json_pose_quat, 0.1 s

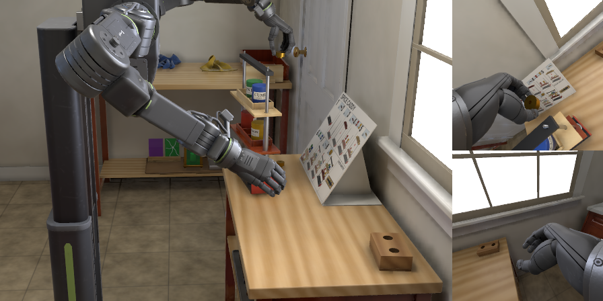R 371 -330 303, 46 54 -71, 77 -64 0, 24, tips 13 21 104, 18 58 106, 3 58 105, -11 58 103, -23 60 91. L 488 294 465, -4 3 -100, -100 -7 4, 23, tips 13 -22 104, 18 -58 106, 3 -56 105, -10 -50 102, -23 -53 91. Base. Camera 162 -1547 796, 8 94 -33, 100 -9 1
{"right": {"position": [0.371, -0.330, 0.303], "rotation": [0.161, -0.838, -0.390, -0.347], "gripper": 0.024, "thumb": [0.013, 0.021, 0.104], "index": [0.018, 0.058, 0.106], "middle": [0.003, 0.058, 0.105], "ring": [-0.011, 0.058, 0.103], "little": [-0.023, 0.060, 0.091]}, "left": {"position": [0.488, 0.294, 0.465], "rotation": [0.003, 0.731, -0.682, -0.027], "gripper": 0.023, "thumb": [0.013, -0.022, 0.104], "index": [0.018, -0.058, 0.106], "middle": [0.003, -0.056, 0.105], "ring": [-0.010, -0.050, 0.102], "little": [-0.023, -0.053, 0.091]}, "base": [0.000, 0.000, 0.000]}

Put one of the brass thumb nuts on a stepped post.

{"right": {"index": [0.018, 0.058, 0.105], "middle": [0.003, 0.057, 0.105], "little": [-0.023, 0.059, 0.091]}, "left": {"position": [0.463, 0.306, 0.463], "rotation": [0.001, 0.752, -0.659, -0.005], "gripper": 0.008, "thumb": [0.014, -0.031, 0.102], "index": [0.017, -0.050, 0.103], "middle": [0.004, -0.053, 0.104], "ring": [-0.010, -0.051, 0.102]}}
